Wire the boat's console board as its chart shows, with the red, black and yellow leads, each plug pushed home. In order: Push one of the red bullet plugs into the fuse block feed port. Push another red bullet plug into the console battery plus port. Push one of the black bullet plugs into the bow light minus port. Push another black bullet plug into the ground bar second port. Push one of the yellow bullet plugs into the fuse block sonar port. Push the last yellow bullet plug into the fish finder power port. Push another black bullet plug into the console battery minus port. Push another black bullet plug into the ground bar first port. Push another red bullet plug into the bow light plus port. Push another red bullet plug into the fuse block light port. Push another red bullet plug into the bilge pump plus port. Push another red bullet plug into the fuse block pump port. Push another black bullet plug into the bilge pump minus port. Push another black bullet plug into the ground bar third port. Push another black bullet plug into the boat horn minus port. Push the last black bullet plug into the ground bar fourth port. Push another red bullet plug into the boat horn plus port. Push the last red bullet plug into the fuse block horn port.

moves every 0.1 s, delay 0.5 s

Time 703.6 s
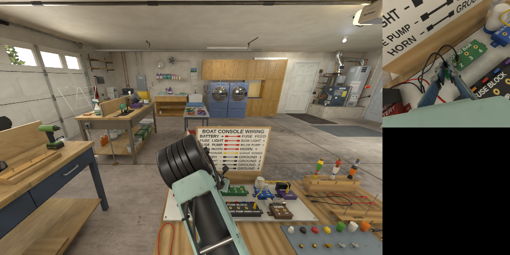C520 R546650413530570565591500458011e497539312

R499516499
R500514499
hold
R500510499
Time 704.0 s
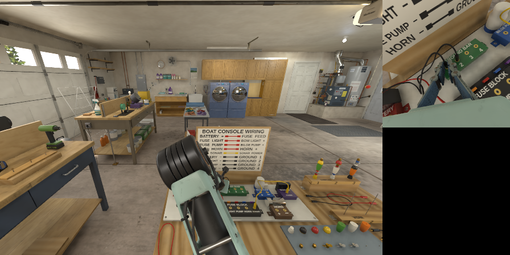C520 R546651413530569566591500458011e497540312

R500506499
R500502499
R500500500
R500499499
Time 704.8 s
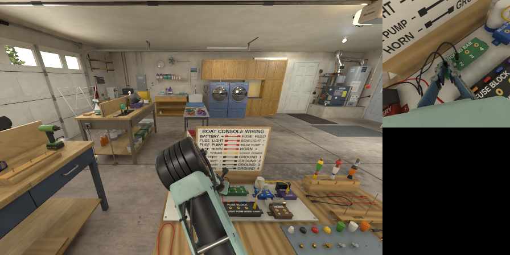C520 R546652413530569566591500458011e496541313

hold
hold
hold
hold
R499496499
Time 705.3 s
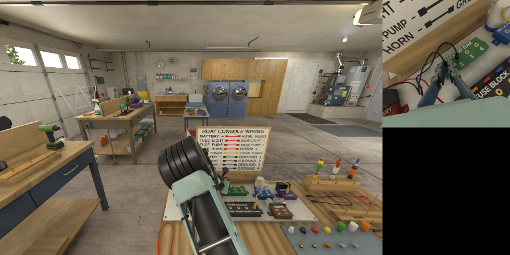C520 R546652413530570565591500458011e497541313

R498492497499500500500
R496485493498500501500
R494479489497500501504
R489476484494498503500
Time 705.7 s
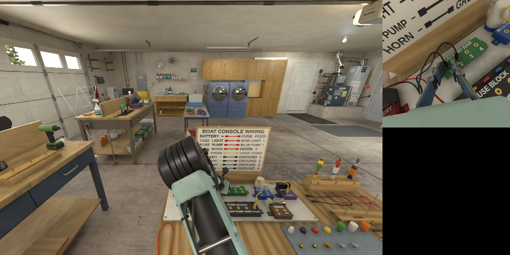C520 R546652413530570565591500458026e497540313

R484477481490497505500
R480479477487496506500
R475484474484495506500
R472487472483495506500
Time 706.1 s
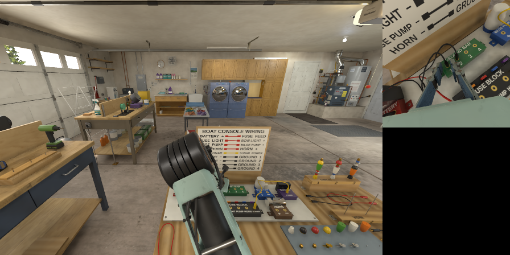C520 R545647411530571564591500458026e498537310

R470490471483495506500
R470493470483495506500
R470495470483495506500
R470497470482495506500
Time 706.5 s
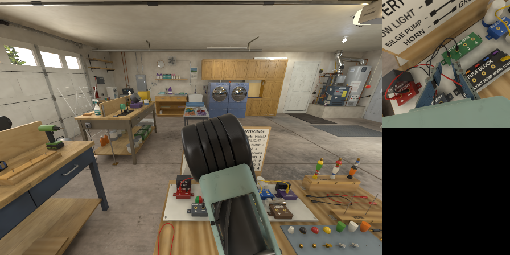C520 R537637402521582553593500462030e509524299

R469498470482495505500
R469499470482495505500
R468500470482495505500e493506509
R469501470482495504500
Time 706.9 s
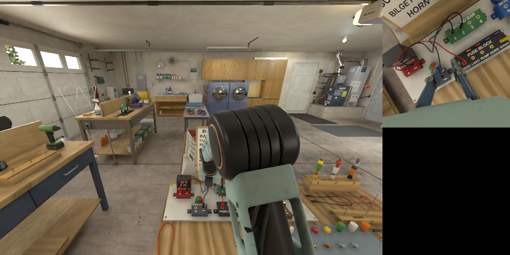C520 R525633389511594532595500469030e519519293

R469502470482495504500
R470502470482495504500
R470503470482495503500
R470504471482495502500
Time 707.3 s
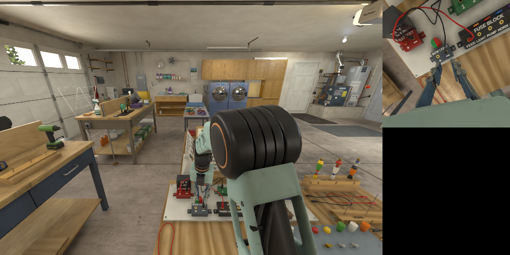C520 R512632375502600507597500477030e520519294

R470505471482495502500
R471506471483495502500
R470507470482495502500
R470509471482496502500
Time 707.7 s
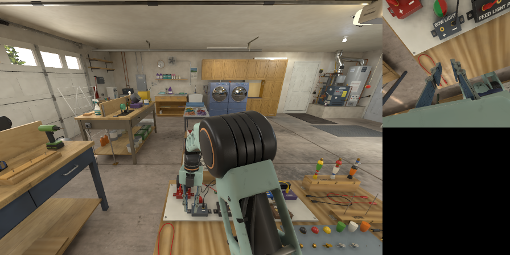C520 R498632362497598481599500485030e516522299

R472512472482496501500
R474515473483495500500
R475519475483495500500
R481523481485496500500
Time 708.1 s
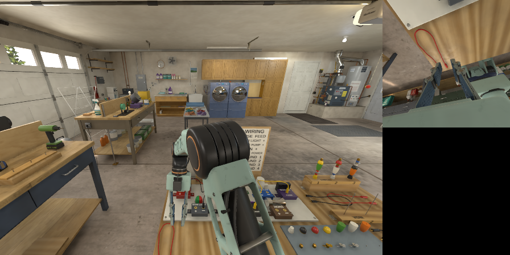C520 R485634349497589455600499493030e511528306

R486525486487497500500
R491524491491498500500
R496521495496499500500
R499515498498500501500
